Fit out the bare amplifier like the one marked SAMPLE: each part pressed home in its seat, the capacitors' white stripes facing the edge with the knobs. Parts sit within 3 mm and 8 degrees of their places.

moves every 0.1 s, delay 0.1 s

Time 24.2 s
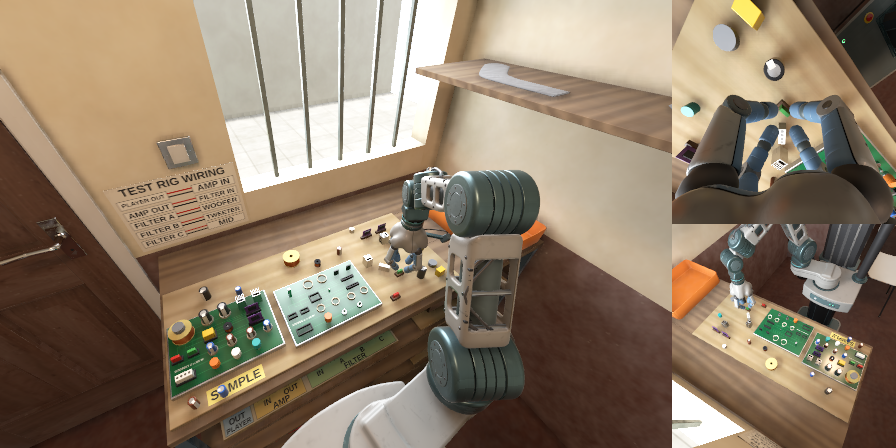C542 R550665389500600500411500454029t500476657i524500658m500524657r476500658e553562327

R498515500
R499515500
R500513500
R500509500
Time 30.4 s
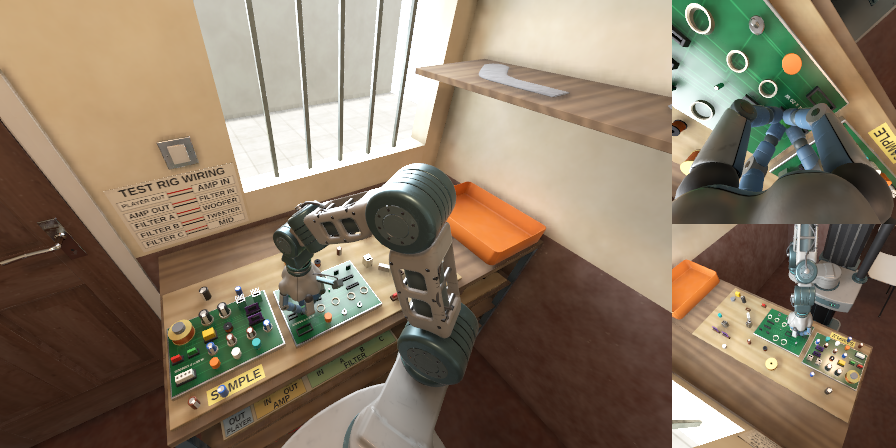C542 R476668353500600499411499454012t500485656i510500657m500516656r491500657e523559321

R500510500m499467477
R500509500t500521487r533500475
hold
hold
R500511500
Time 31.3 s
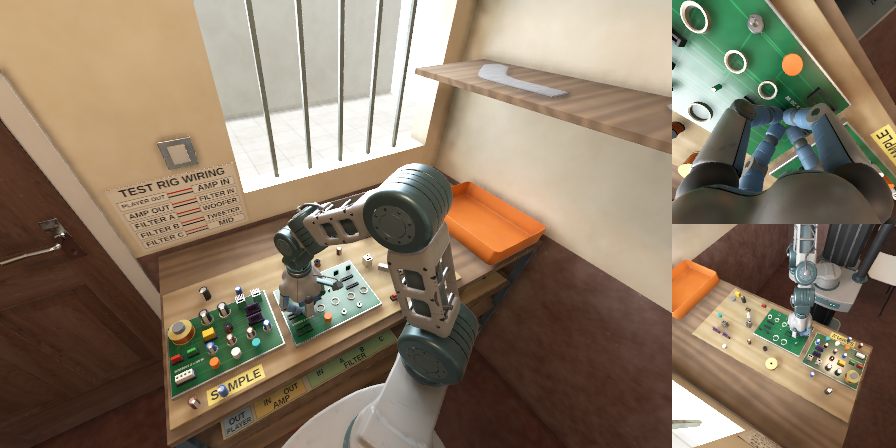C542 R476669354499600499411499454012t500485656i510500657m500516656r491500656e522559322

R500501500t500506497i490500495m500491496r509500495
R500501500t500499500i501500500m500501500r499500500
R500501500t500497500i503500500m500503500r497500500
R500500500t500495500i505500500m500505500r495500500
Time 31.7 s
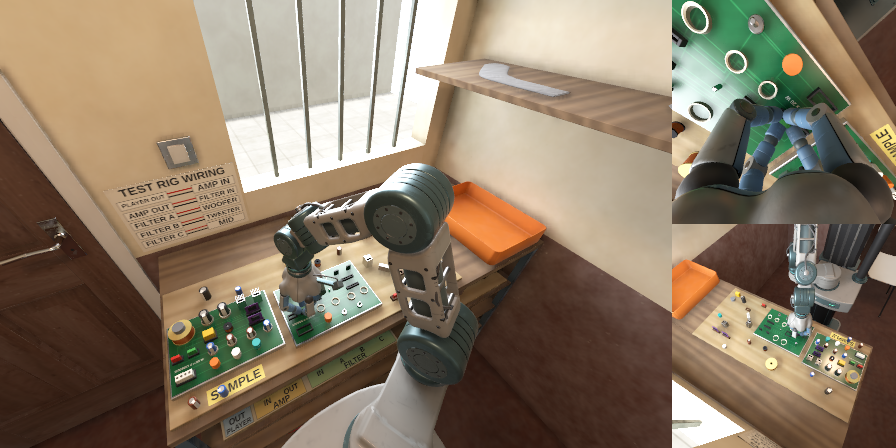C542 R476669353500600499411499454016t500483656i512500658m500518657r489500657e523559322

R500498501t500481500i523500499m500518500r476500499
R499489503500501500500t500469501i535500499m500530501r465500500
R497479508500504500500i532500499m500528500r467500500
R491474526500513500500i520500500m500517500
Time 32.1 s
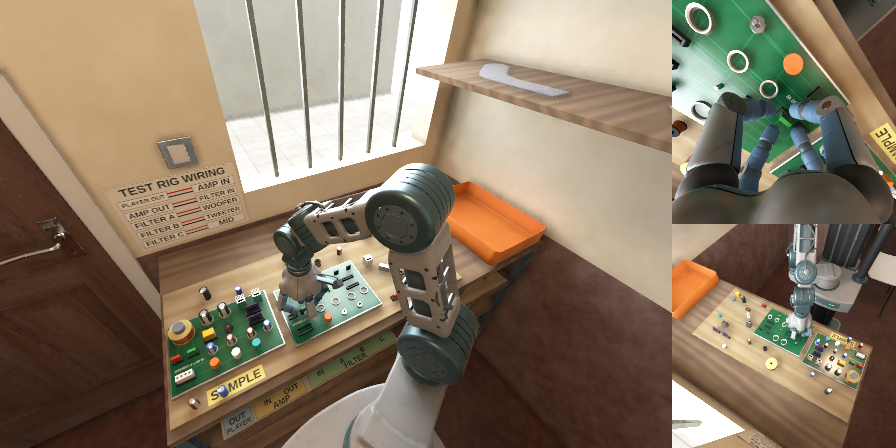C542 R476666354500600499410499455059t500460657i536500657m500538657r465500657e524558321

R486475546500523500500i508500500m500506500r491500500
R481485563500531499500
R478495572501535499500
R476505574501537499500
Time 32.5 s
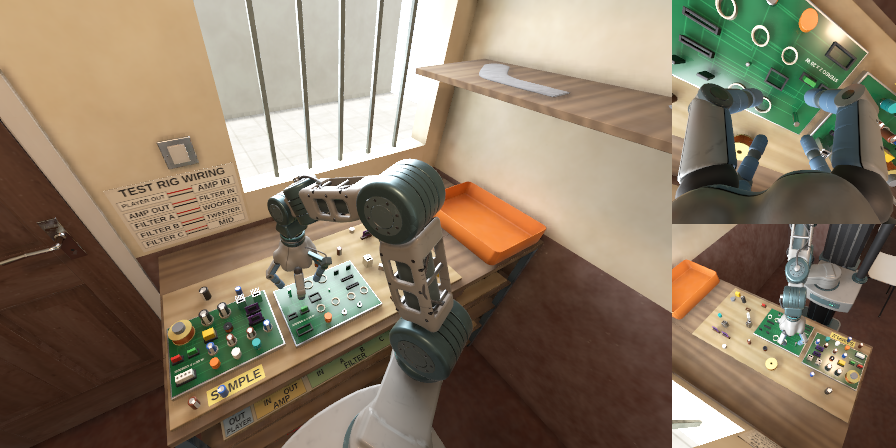C542 R470657375500600499401500490079t500451657i549500657m500549657r452500657e515562333

R478510570501535500500
R483515555502527500500
R489516536502518500500
R495511517502509501500
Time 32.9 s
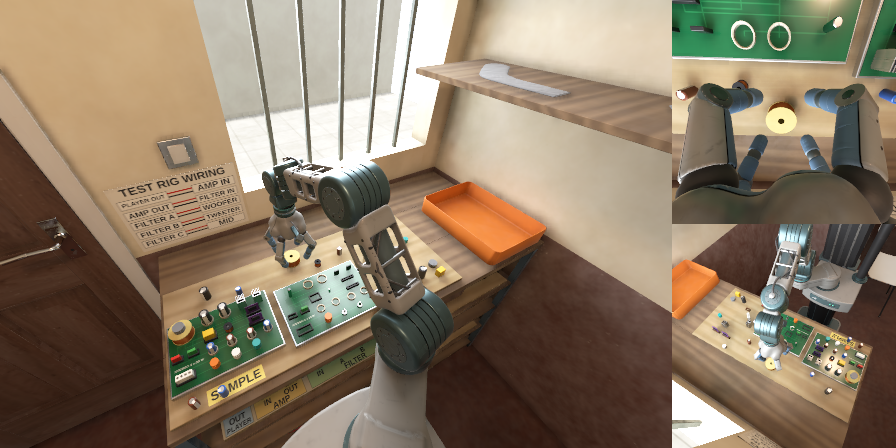C542 R462662400501600499406501533079t500451657i549500657m500549657r451500657e503573348

R498504506501503501500
hold
hold
hold
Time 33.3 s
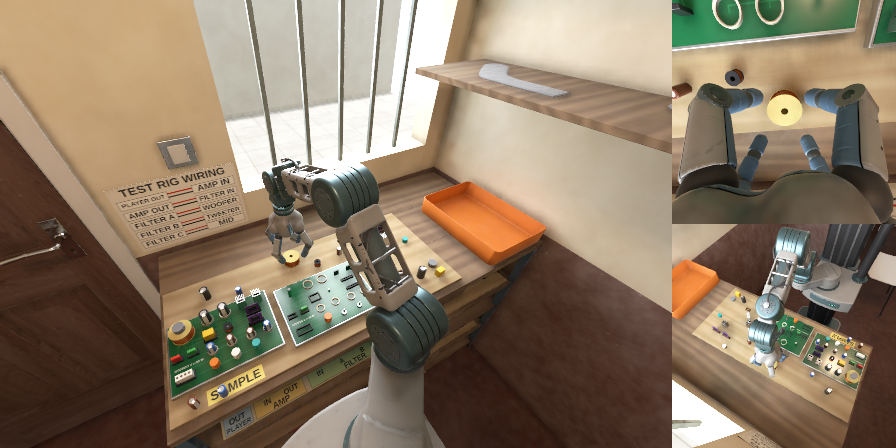C542 R461663403500600500408500538079t500451657i549500657m500549657r451500657e502573350

R500506499t500504500i495500500m500495500r505500500
R500513498
R499518499t500504500m500495500e499508503
R500518499t500504500i495500500m500495500r505500500e499509504
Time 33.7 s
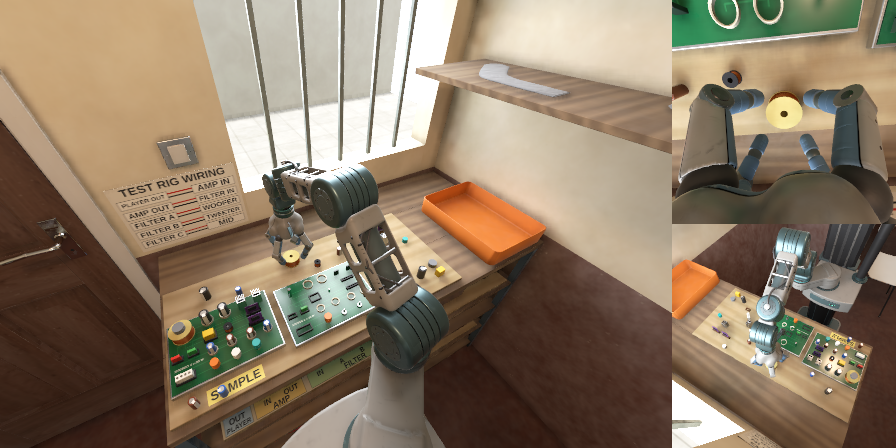C542 R461666403500600500408500538073t500453657i546500657m500546657r454500657e502574350

R500515500t500504500i495500500m500495500r505500500
R500510500t500504500m500495500
R500505500t500504500i496500500m500495500r504500500
Rt500504500i496500500m500495500r504500500
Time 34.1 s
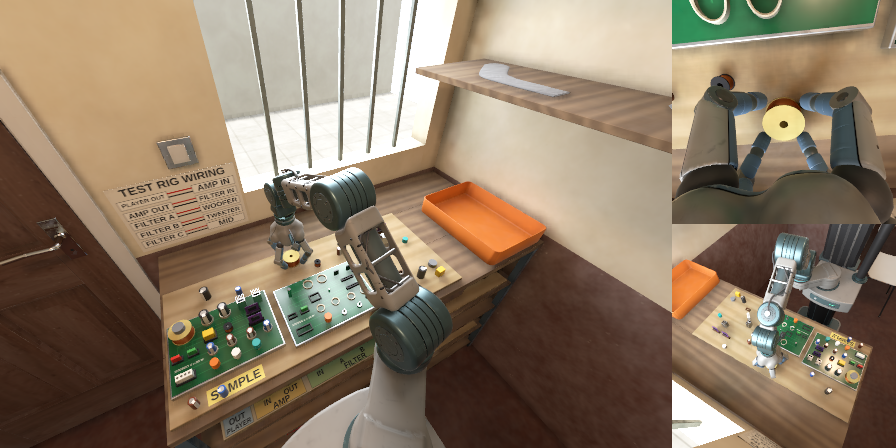C542 R461673403500600500408500538062t500459657i540500657m500540657r460500657e501577352

Rt500504500i496500500m500495500r504500500
Rt500504500i496500500m500495500r504500500
Rt500504500i496500500m500495500r504500500
Rt500504500i496500500m500499500r504500500
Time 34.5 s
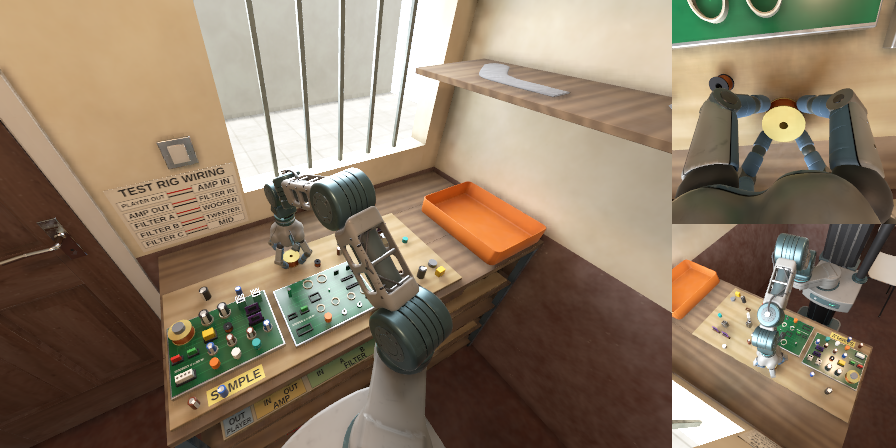C542 R461673403500600500408500538052t500463657i536500657m500535658r464500657e501577352

Rt500502500i496500499m500495499r504500499
R500497500t500509497i485500495m500484494r515500495
R500488500t500515494i476500490m500474489r524500490
R500477498t500517493i473500488m500472487r527500488
R501466490500501500500
R502462478500502500500
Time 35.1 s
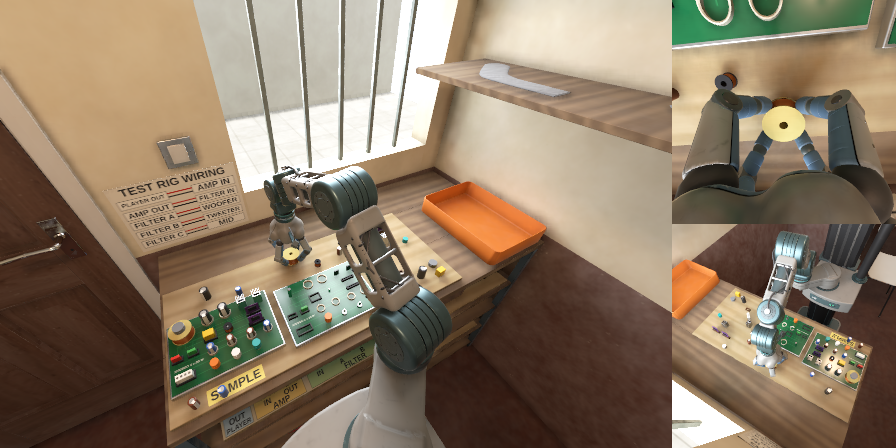C542 R461668403500600500408500538048t500466657i534500657m500533657r466500657e502575350

R504472460500503500500
R506487444500504500500
R507497436500504500500
R507499438500504500500
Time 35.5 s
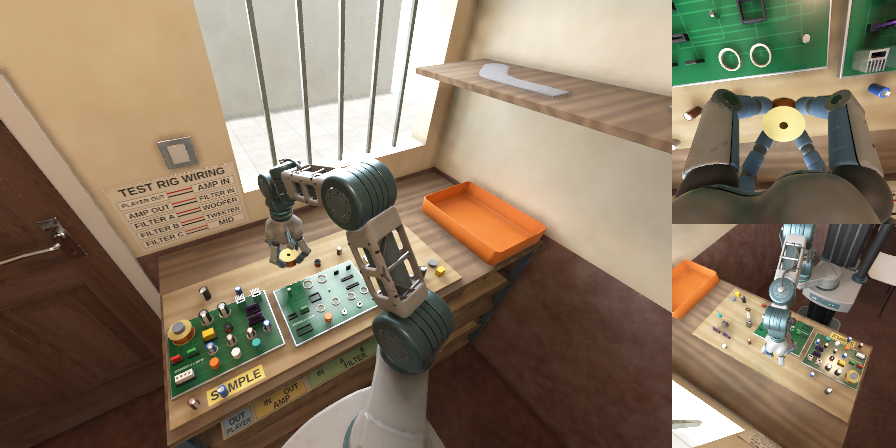C542 R463657384500600501410499543048t500466657i534500657m500533657r466500657e511563334

R505499452499503499500
R503499468
R501500485499501500500
hold
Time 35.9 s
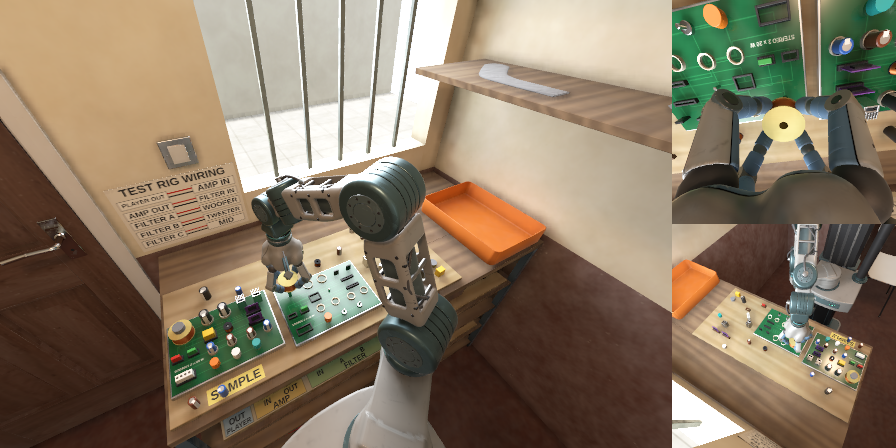C542 R464657366500600501411500546048t500466657i534500657m500533657r466500657e515559326

R501499500499500500500
R500499500
hold
hold
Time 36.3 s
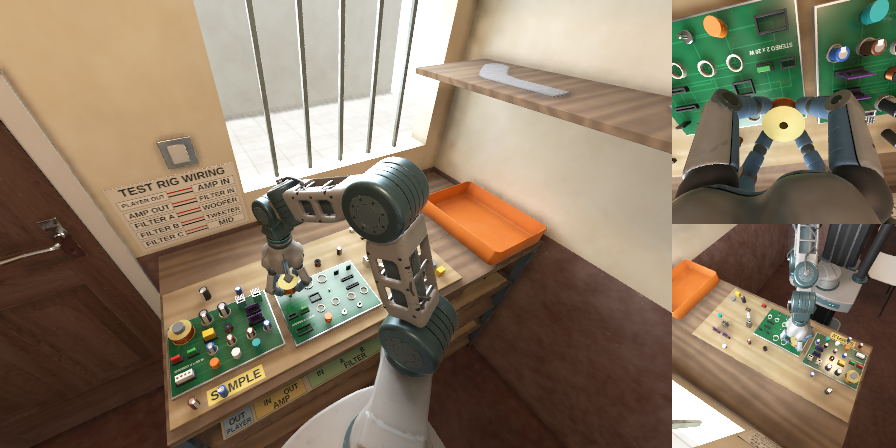C542 R464657365500600500411500546048t500466657i534500657m500533657r466500657e515559326

R500502501
R500505501501500500500
R500507501
R499507500
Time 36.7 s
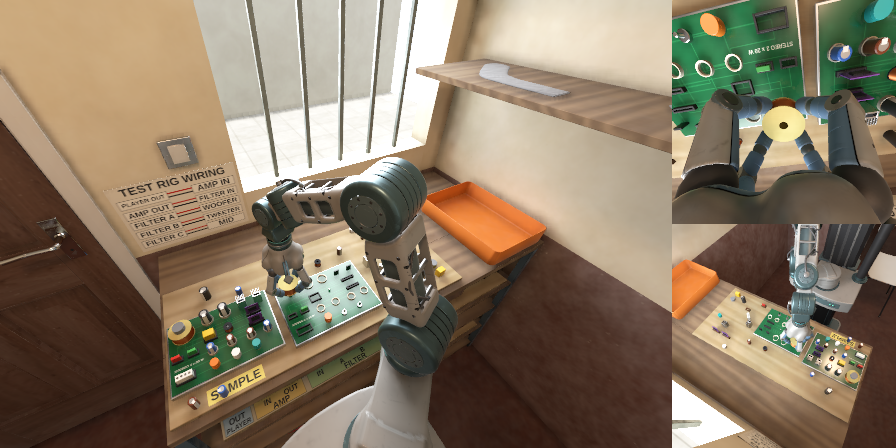C542 R464660366500600501411500546048t500466657i534500657m500533657r466500657e514559327

R500508500
R500510500500500501500
R500511500
R500511500
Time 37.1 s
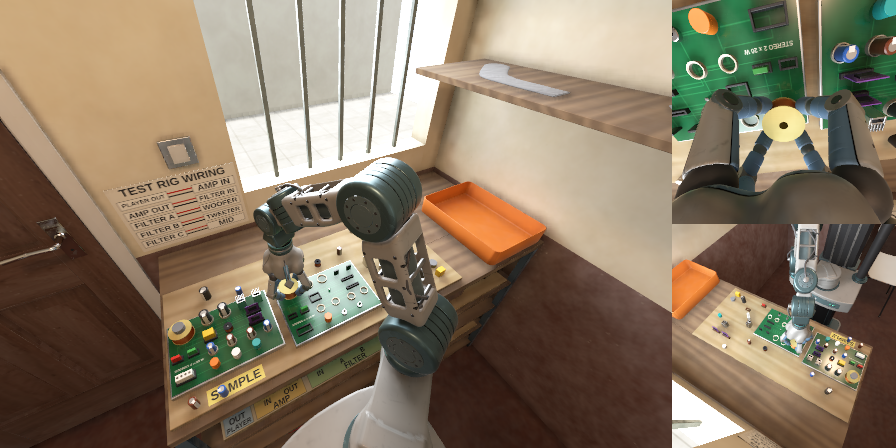C542 R464663366499600501411499546048t500466656i534500657m500533657r466500657e513560328

R500509500
R500508500
R500507500e499504502
R500507500e499504502
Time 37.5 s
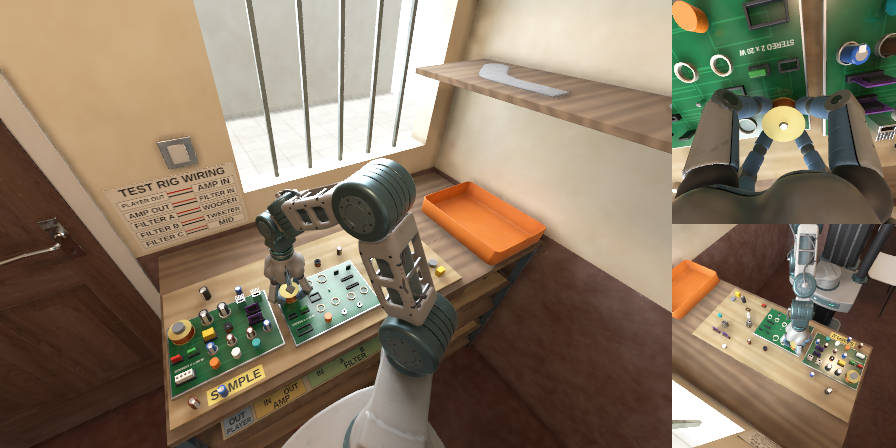C542 R464668366499600501411499546048t500466656i534500657m500533657r466500657e512562329

Re500503501
R501502500
hold
hold
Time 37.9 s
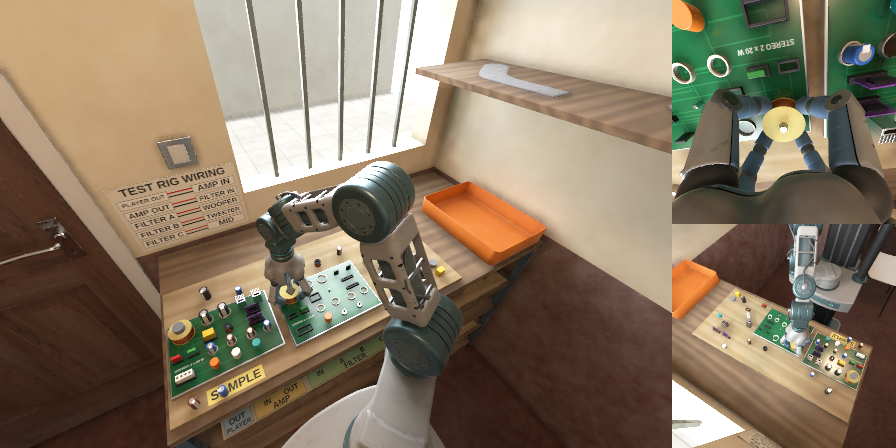C542 R464669366499600501411499546048t500466656i534500657m500533657r466500657e512562330

Rt500508497i487500495m500486495r514500495
R500500500t500499500i501500500m500499500r501500500
Rt500498500i502500500m500502500r498500500
Rt500496500i504500500m500504500r496500500
R500500500t500496500i504500500m500504500r496500500
R500498500t500497500i503500500
R500493500i503500500m500504500r497500500
R500488500t500499501
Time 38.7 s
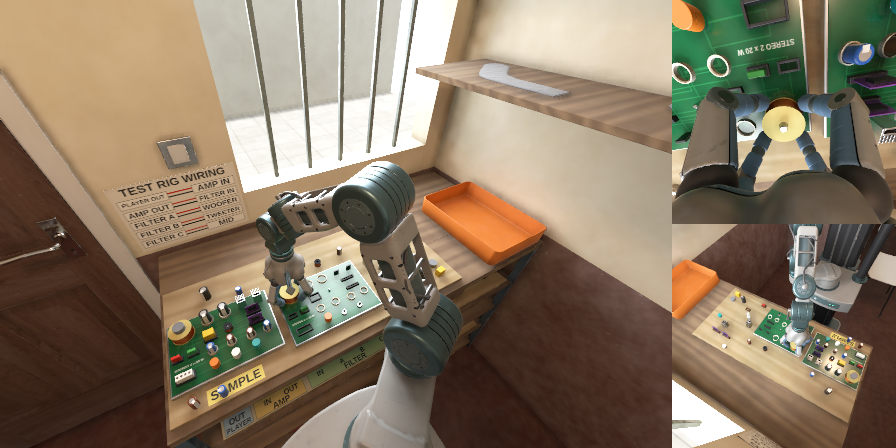C542 R464668366499600501411499546059t500460657i539500657m500538658r461500657e512562329

R500485500i502500500m500503500r498500500
R500484500t500499501
R500490500r499500500
hold
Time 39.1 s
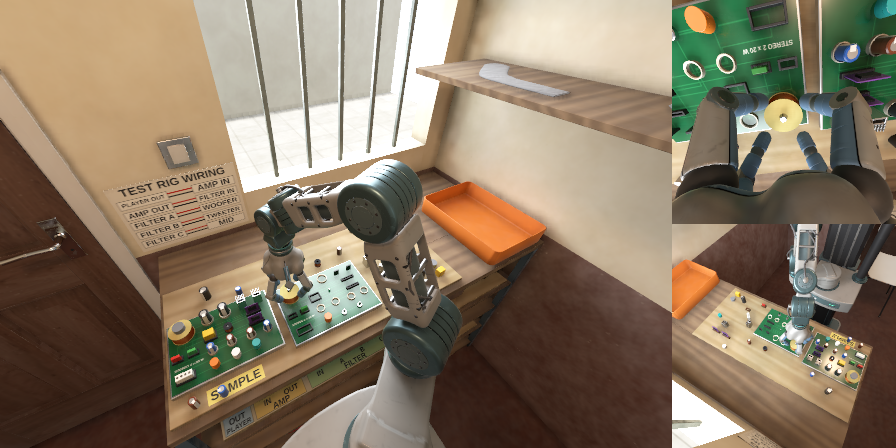C542 R464663366499600501411499546063t500459657i541500657m500541658r459500657e514561328

R500500500
hold
hold
R510489503t500505500i496500500m500495500r505500500
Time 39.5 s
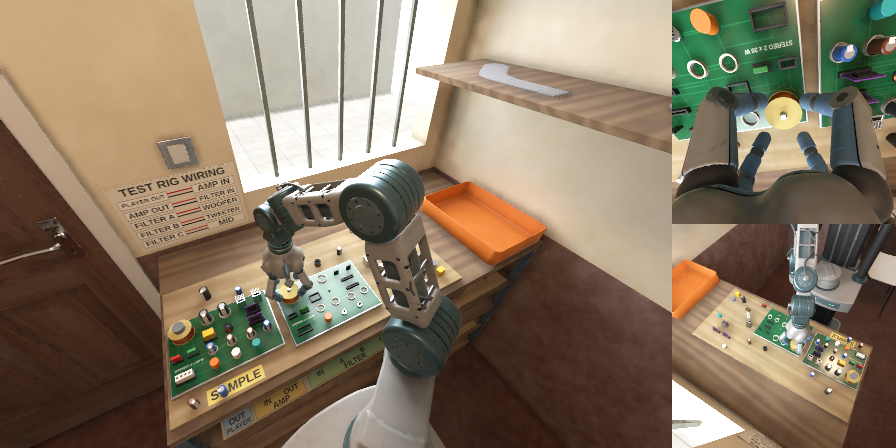C542 R464662366499600501411499546063t500459658i541500657m500541658r459500657e514560327

R521478506
R539472511t500505500i496500500m500495500
R553473515t500501500i499500500m500499500r501500500
R561482518t500506498i492500498m500491497r508500498
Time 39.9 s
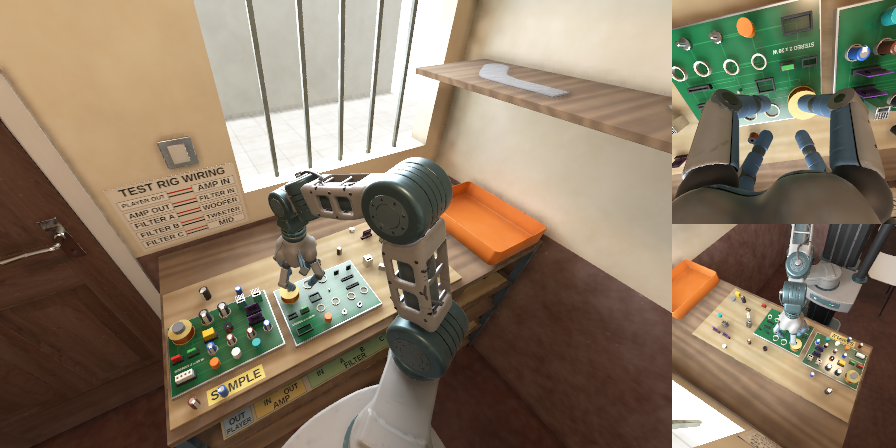C542 R476653369499600501411499546053t500464658i537500657m500537658r463500657e522558324

R563493519t500501500i498500500m500499500r501500500
R563500519t500506498i492500498m500490497r509500497
R563500518t500498501i501500501m500503501r498500501
R563500518500500499500
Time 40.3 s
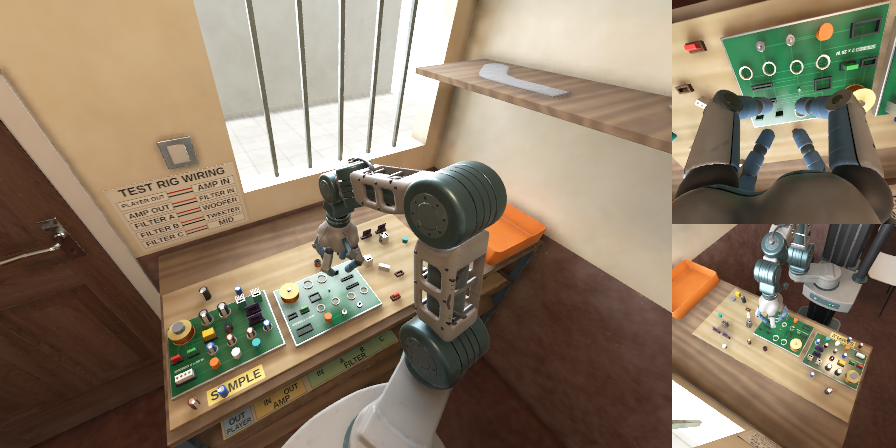C542 R506650378499600501411498546043t500468656i532500656m500530656r469500656e539556319

R563500518
R562501519i502500501
R563501519e521505506
R563504518e521507509
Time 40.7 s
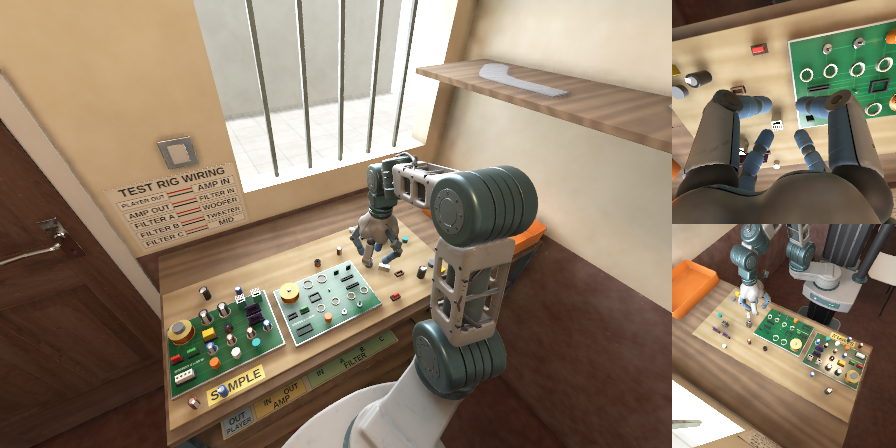C542 R529650384499600501411499546051t500465658i534500657m500535657r466500657e545557319

R563508518500500499500e520508513
R562514519e520510517
R562519519
R562524518
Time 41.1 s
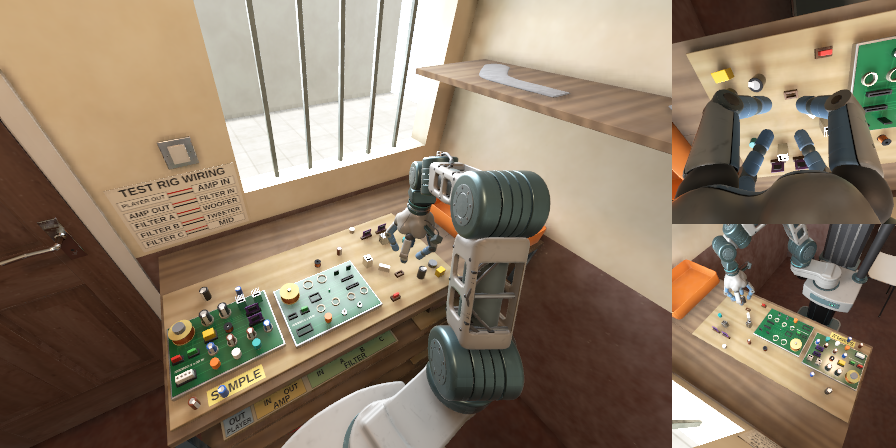C542 R560656393499600500411500546051t500465658i535500658m500535657r465500657e556562327

R558525517
R544523513
R528519509
R512512505
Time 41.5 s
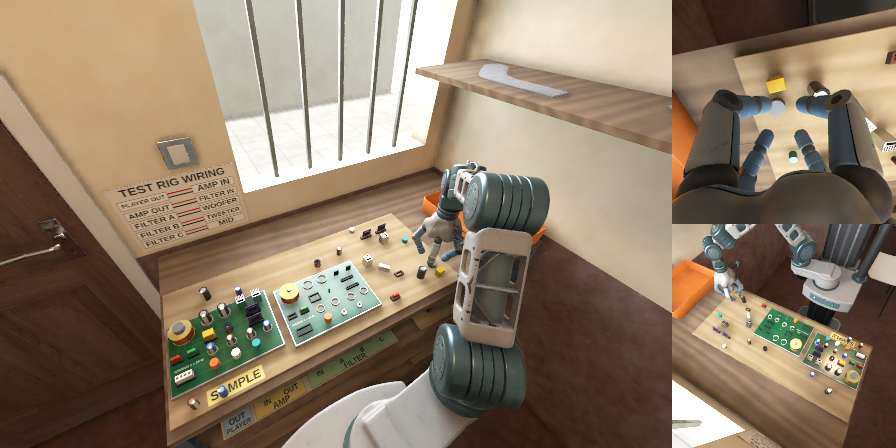C542 R579665398499600500411499546051t500465658i535500658m500535657r465500657e564569335

R503507502
hold
R499501500
hold
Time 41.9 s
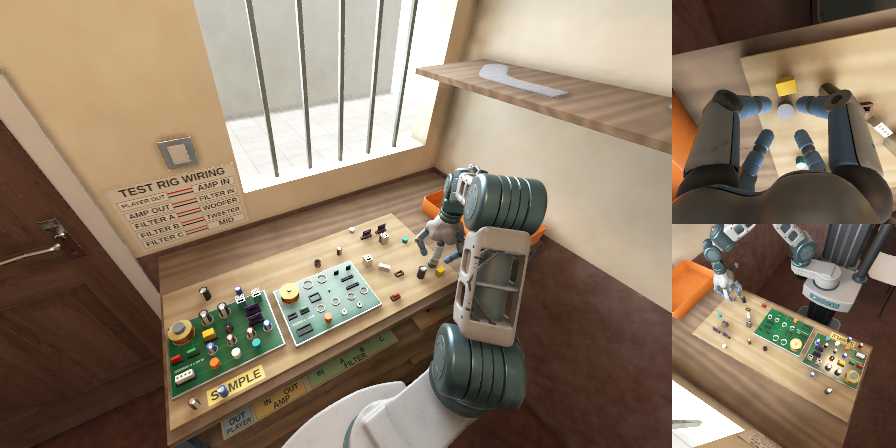C542 R580667399500600500411500546051t500465658i535500658m500535657r465500657e565569336

hold
hold
R499511499t500505500i495500500m500496500r505500500
R497521499
R498519500t500505500i495500500m500496500r505500500
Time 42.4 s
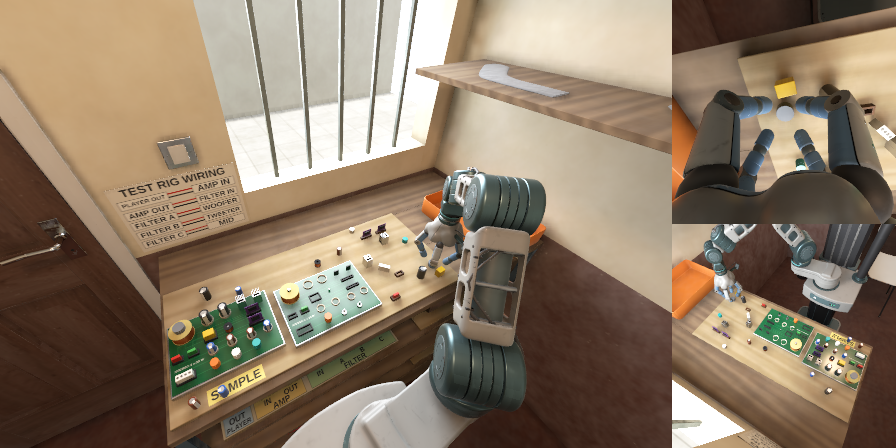C542 R579672399500600500411500546045t500469658i532500658m500533657r468500657e565570337

R499511500t500505500i495500500m500496500r505500500
R500505499t500505500i495500500m500496500r505500500
Rt500505500i495500500m500496500r505500500
Rt500505500i495500500m500496500r505500500
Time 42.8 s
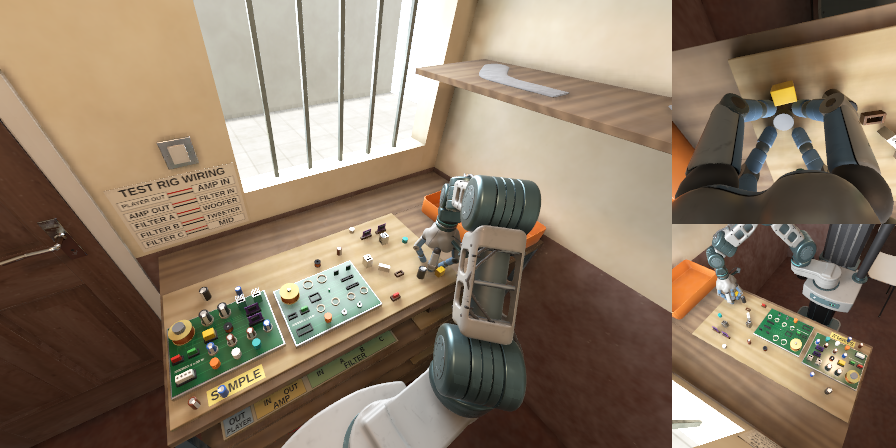C542 R579675399500600500411500546035t500474658i527500658m500528657r474500657e565571339

Rt500505500i495500500m500496500r505500500
Rt500505500i495500500m500496500r505500500
Rt500506500i495500500m500496500r505500500
Rt500503500i499500500m500496500r501500500
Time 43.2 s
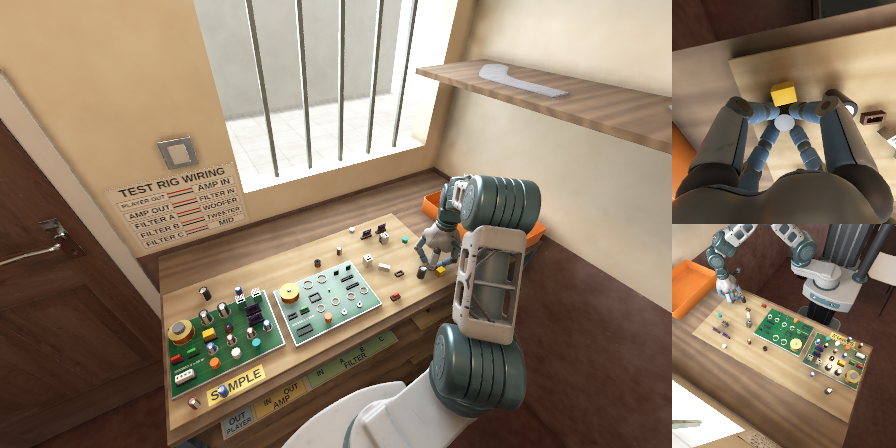C542 R579675399500600500411500546027t500479658i523500658m500525657r478500658e565571339

Rt500500499m500495500
R500500501t500510495i485500493m500487494r514500493
R500497500t500519490i472500484m500475486r528500484
R500488500t500526485i463500476m500466477r537500476
R498477499
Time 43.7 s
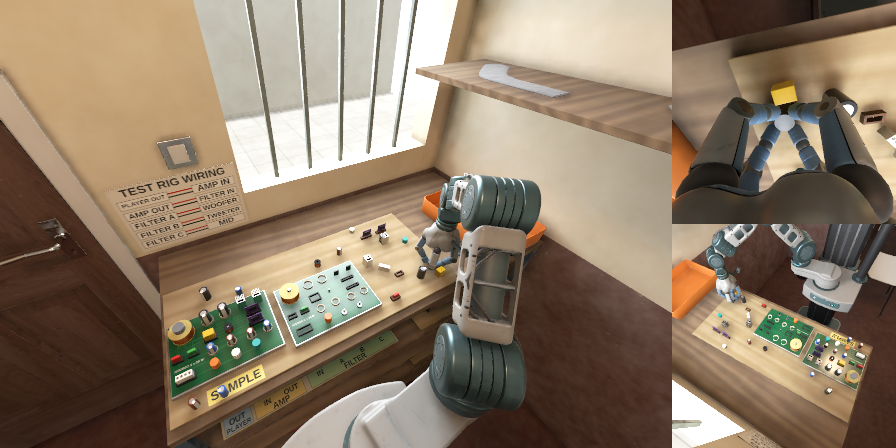C542 R579674399500600500411500546022t500481657i521500657m500522657r480500657e565571338

R489464497
R477457493
R457467488e482484478
R441483483
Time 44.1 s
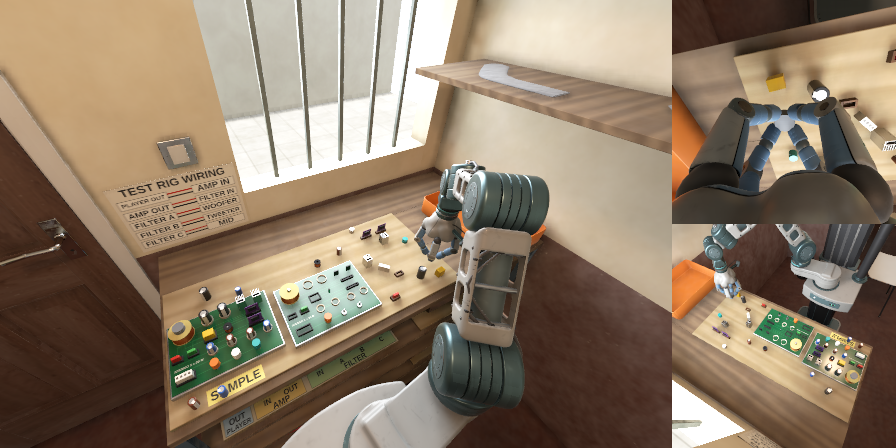C542 R575661397500600501411500546020t500482657i520500657m500521657r480500657e562565332

R432495480
R428499479
R428500479
R429500479
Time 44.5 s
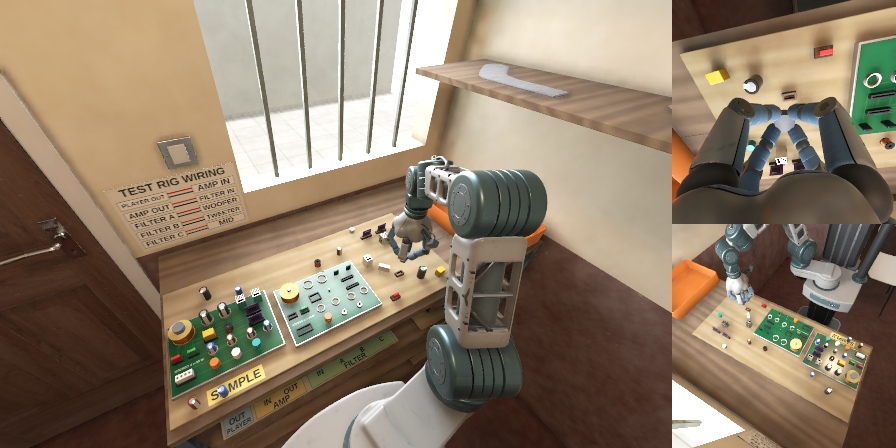C542 R548656390501600501411500546020t500482657i520500657m500521657r480500657e551560324

R429500479
R428501479
R428502479
R429503480
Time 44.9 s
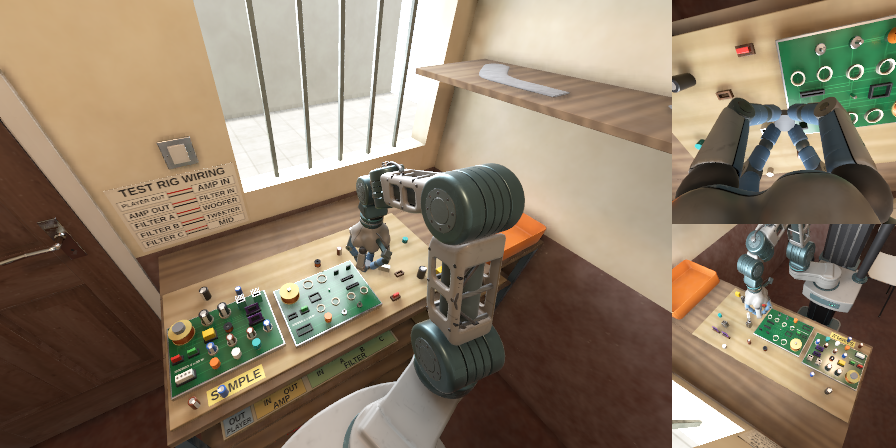C542 R514656380501600501411500546020t500482657i520500657m500521657r480500657e538557321

R429504480e472504507
R430504479
R431504479
R434504481
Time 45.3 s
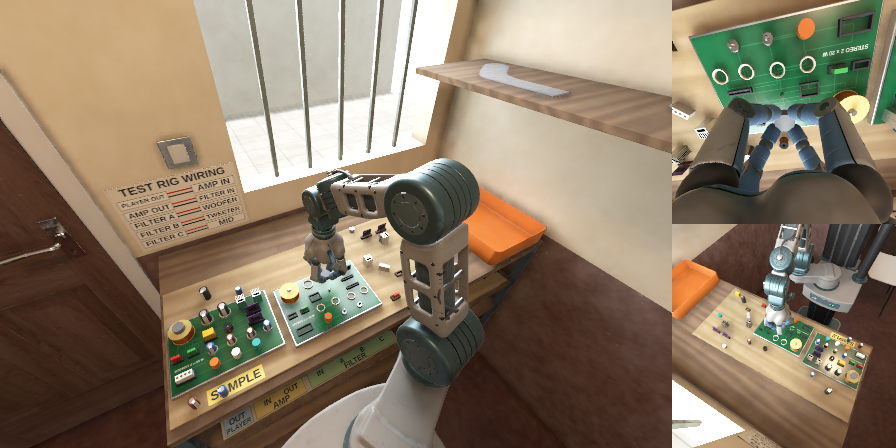C542 R487657372501600501411500546020t500482657i520500657m500521657r480500657e528558324

R450504486
R469502490
R485500496
R495500499
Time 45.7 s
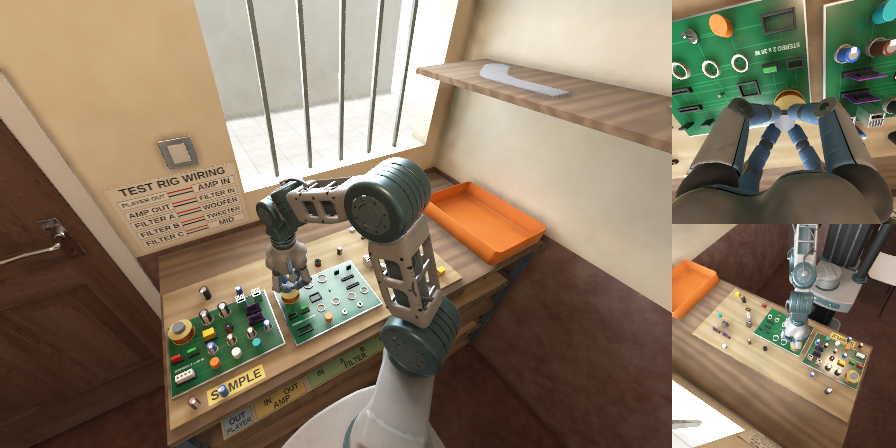C542 R465659366501600500411500546020t500482657i520500657m500521657r480500657e515560327

hold
hold
hold
R502503500
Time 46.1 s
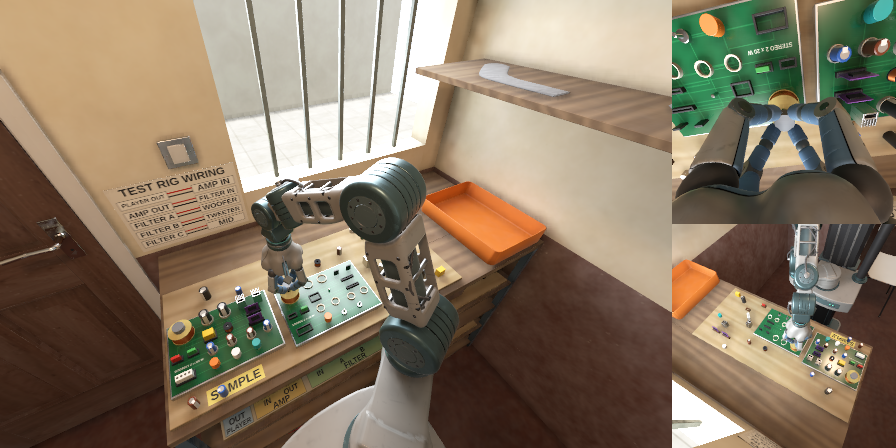C542 R464659366500600500411500546020t500482657i520500657m500521657r480500657e515560327

R503507500t500523487i465499477r535499477
R502508500
R500508500501500500500
R500508500
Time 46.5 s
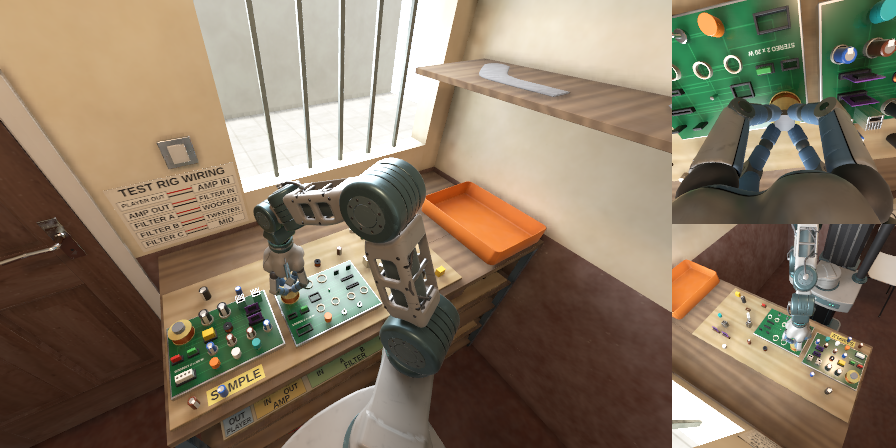C542 R465661366500600500411500546020t500482657i520500657m500521657r480500657e514560327

R501509500
R500509501i465499477r535499477
R501510500i465499476m500467478r534499477
hold
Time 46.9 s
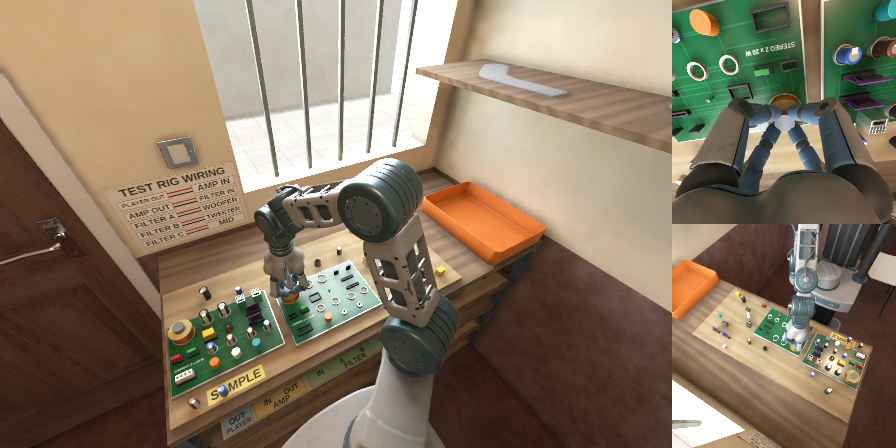C542 R465663366500600502411499546020t500481657i520500657m500521657r480500657e513560328

hold
R501509501
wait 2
R500505501t500512494i481500490m500482491r519500490
R500501501t500501500i500500501m500501500r501500500
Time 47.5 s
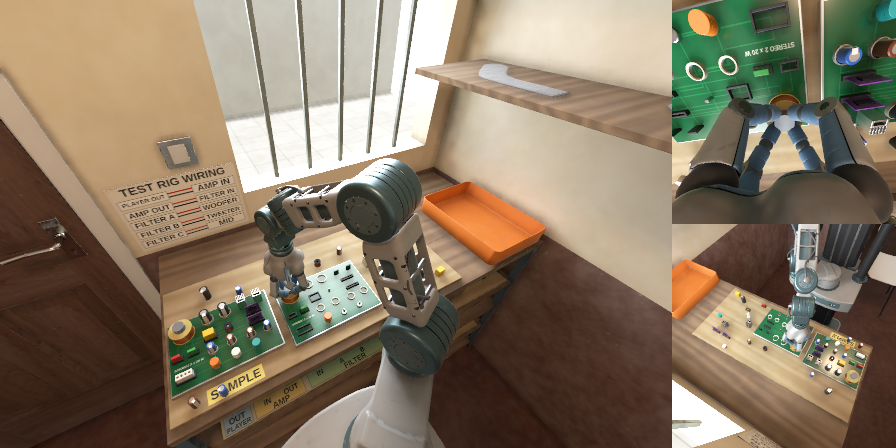C542 R464663366500600501411499546020t500482657i520500657m500521656r480500657e513560328

R500500500t500498500i502500500m500502500r498500500
Rt500496500i504500500m500504500r496500500
R500500500t500491499i508500499m500508500r492500499
R500498501t500490500i509500500m500510500r491500500
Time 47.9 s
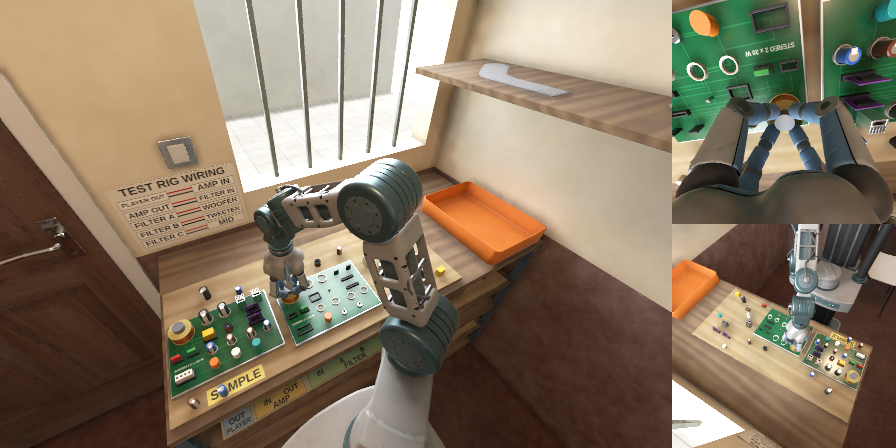C542 R465663365500600501411499546026t500479657i523500657m500524657r478500657e514560328

R500490500t500493500m500505500r494500500
R500483499i503500500m500501500
R499484497
R495490494i499500500
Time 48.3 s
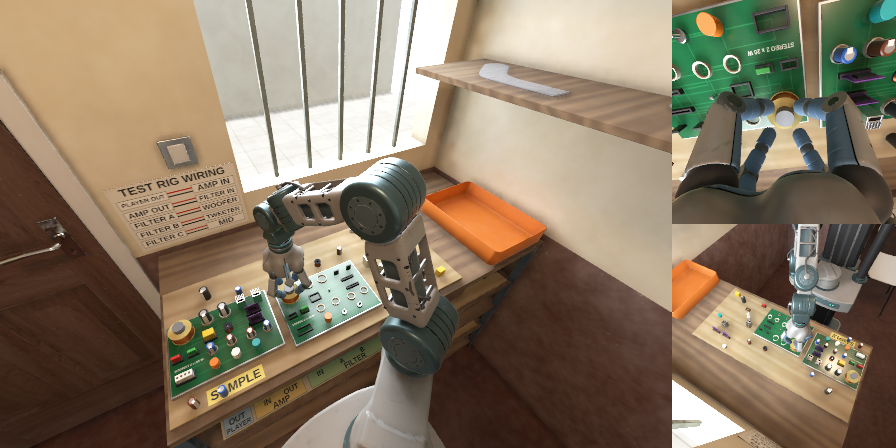C542 R465659365500600501411499546042t500469657i531500657m500531657r470500657e516559326

R485496479499499500500
R474499462499498500500
R466500448500498500500
R461501441500497500500
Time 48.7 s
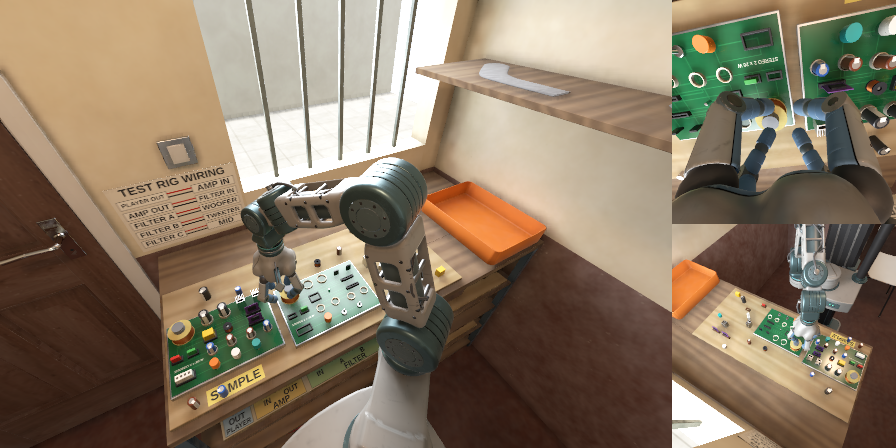C542 R457657354500600501410500544042t500469657i530500657m500530657r470500657e512558322

R459502437500497500500
R459503436499497500500
R459506437499497500500
R459509438499497500500
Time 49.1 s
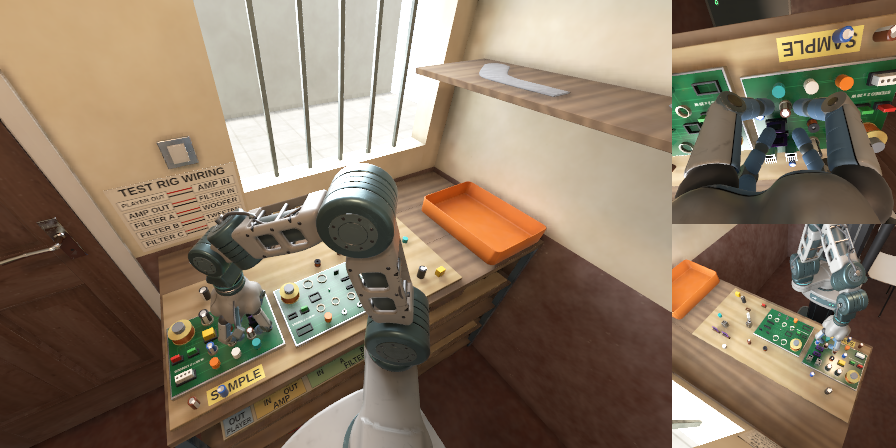C542 R440658328500600501409500541042t500469657i530500657m500530657r470500657e500558316

R460511439499497500500
R463511442499497500500
R472508456500497501500
R481505471
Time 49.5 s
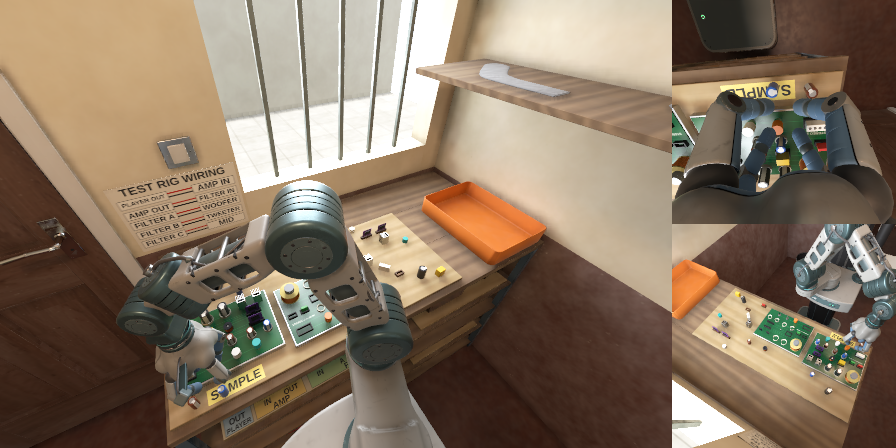C542 R423662303501600500407501537042t500469657i530500657m500530657r470500657e484561309

R491502487
Re500508499
R500500500499500500500
hold
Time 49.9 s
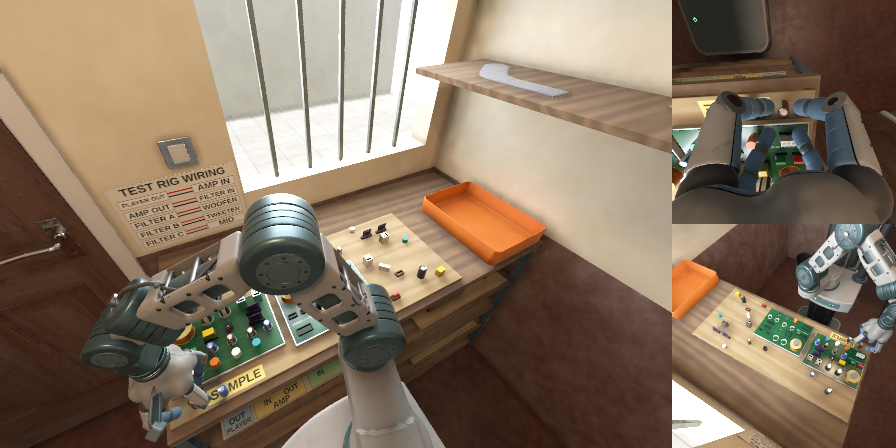C542 R420663298500600501407500536042t500469657i530500657m500530657r470500657e482562308

R500500500
R500503501t500504500i495500500m500496500r504500500
R500508501e500505500
R500514501t500504500r504500500
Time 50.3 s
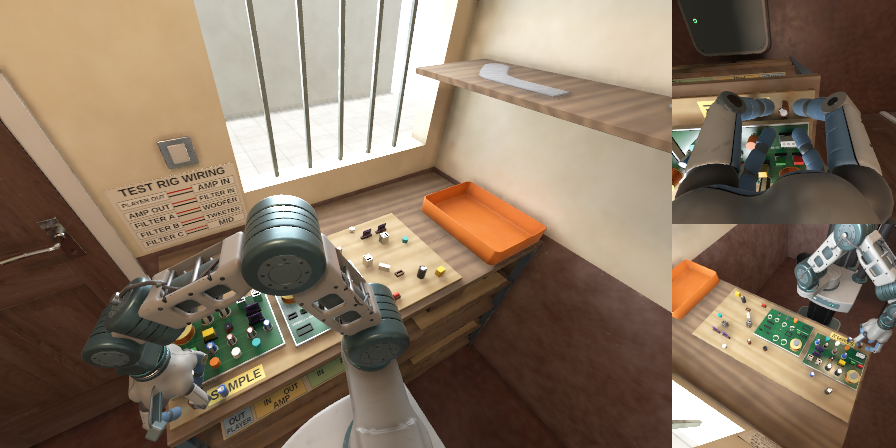C542 R420664298500600500407500536038t500471657i528500657m500529657r472500657e481564308

R500516500t500504500i495500500m500496500r504500500
R500515500t500504500i495500500r504500500
R500511500t500504500m500496500r504500500
R500507500t500504500i495500500m500496500r504500500
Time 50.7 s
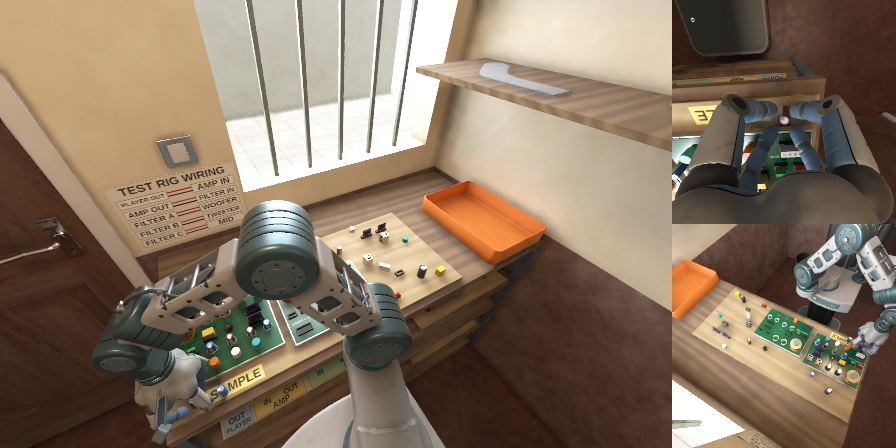C542 R420669298500600500407500536030t500476657i523500657m500525657r476500657e479565308

Rt500504500i495500500r504500500
Rt500504500i495500500m500496500r504500500
Rt500504500i495500500m500496500r504500500
Rt500504500i495500500r504500500
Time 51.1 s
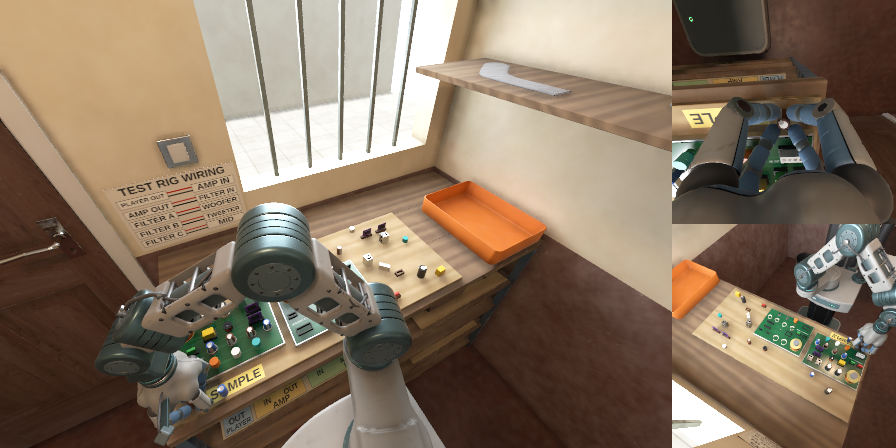C542 R420671298500600500407500536022t500480657i518500657m500521657r480500657e479566307

Rt500505500i499500500m500496500r505500500
Rt500499500m500496501r499500500
R500499501t500499500
R500493501t500506497i490500496m500494497r509500496
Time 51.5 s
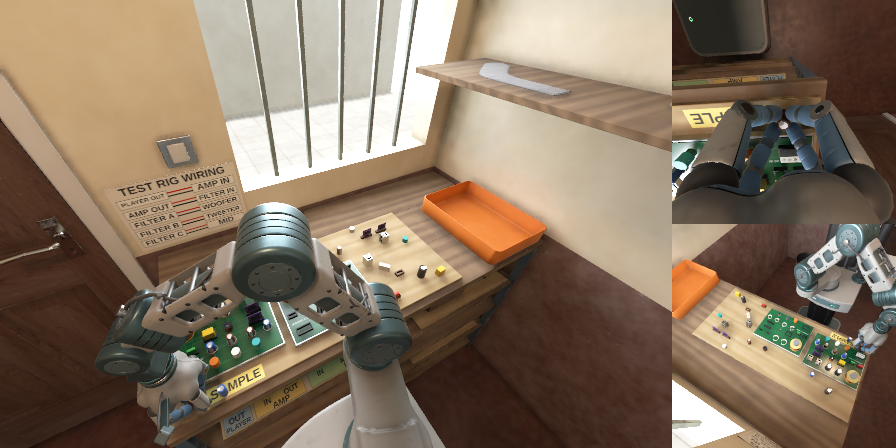C542 R420671298500600500407500536015t500483658i517500658m500517657r482500658e479565307

R500484500t500516492i478500488m500482489r522500488
R505474503500501500500t500520489i473500483m500476484r528500484
R512467510500503500500t500518490i474500484
R526472521500506500500
